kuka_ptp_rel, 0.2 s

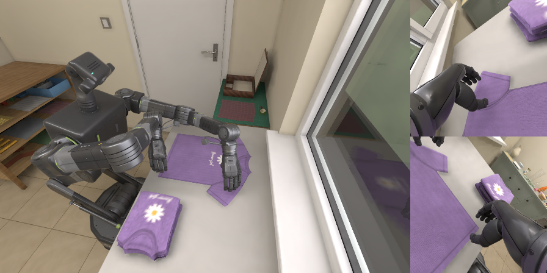R joints 122 -1 -102 111 -83 108 -11, 378 1 60, 1 -1 -100, 49 -87 1, 44, tips 15 18 124, 21 76 126, 4 76 125, -12 77 122, -28 79 109. L joints 93 6 -59 45 83 -74 -36, 680 -9 60, -1 0 -100, -36 93 0, 52, tips 15 -14 124, 21 -80 126, 4 -80 125, -12 -81 122, -27 -83 110. Torso joints 150. Base. Camera 726 -498 749, -21 72 -66, 96 28 1

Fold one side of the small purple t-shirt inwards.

R: PTP_REL {A1 -2.41, A2 -0.63, A3 -0.09, A4 -0.65, A5 -0.61, A6 0.76, A7 1.91}
R: GRIP(43.7)
L: PTP_REL {A1 -0.15, A2 -1.94, A3 -0.39, A4 -3.72, A5 1.05, A6 0.81, A7 -4.08}
